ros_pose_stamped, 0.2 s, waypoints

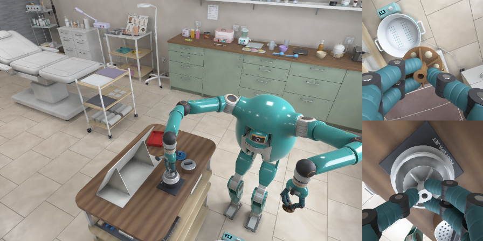R 612 -316 927, -1 -2 -100, -49 -87 2, 4, tips 0 -12 145, 12 10 146, -12 8 146. L 518 298 999, -1 0 -100, 29 96 -1, 4, tips 0 12 145, 12 -9 147, -12 -9 146. Base. Camera 1335 283 1929, -66 -48 -58, -58 81 -1
right_pose: {position: {x: 0.6117, y: -0.3157, z: 0.9271}, orientation: {x: 0.967, y: -0.253, z: -0.001, w: 0.008}}
right_gripper: {position: 0.0035}
right_thumb: {thumb_x: 0.0000, thumb_y: -0.0116, thumb_z: 0.1450}
right_index: {index_x: 0.0115, index_y: 0.0099, index_z: 0.1464}
right_middle: {middle_x: -0.0115, middle_y: 0.0081, middle_z: 0.1462}
left_pose: {position: {x: 0.5180, y: 0.2984, z: 0.9993}, orientation: {x: -0.146, y: -0.989, z: 0.002, w: 0.004}}
left_gripper: {position: 0.0035}
left_thumb: {thumb_x: 0.0000, thumb_y: 0.0117, thumb_z: 0.1452}
left_index: {index_x: 0.0115, index_y: -0.0090, index_z: 0.1470}
left_middle: {middle_x: -0.0115, middle_y: -0.0089, middle_z: 0.1461}
base: {forward: 0.0000, left: 0.0000, turn_left: 0.000}

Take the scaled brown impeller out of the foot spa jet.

right_pose: {position: {x: 0.6119, y: -0.3157, z: 0.9138}, orientation: {x: 0.967, y: -0.253, z: -0.001, w: 0.008}}
right_gripper: {position: 0.0000}
right_thumb: {thumb_x: 0.0000, thumb_y: 0.0002, thumb_z: 0.1400}
right_index: {index_x: 0.0115, index_y: -0.0004, index_z: 0.1421}
right_middle: {middle_x: -0.0115, middle_y: -0.0007, middle_z: 0.1424}
left_pose: {position: {x: 0.5180, y: 0.2985, z: 0.9994}, orientation: {x: -0.146, y: -0.989, z: 0.002, w: 0.004}}
left_gripper: {position: 0.0000}
left_thumb: {thumb_x: 0.0000, thumb_y: -0.0002, thumb_z: 0.1402}
left_index: {index_x: 0.0115, index_y: 0.0028, index_z: 0.1420}
left_middle: {middle_x: -0.0115, middle_y: 0.0000, middle_z: 0.1423}
